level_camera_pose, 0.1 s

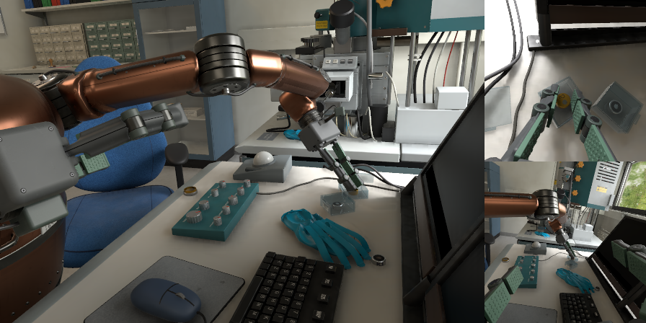R -131 121 436, 50 7 86, 79 -44 -42, 138. L 259 404 911, 47 74 -48, -72 0 -70, 23. Camera 440, -2 34 94, 100 7 0
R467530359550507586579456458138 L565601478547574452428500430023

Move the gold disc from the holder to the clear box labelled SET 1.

L565601478547574452429500430012
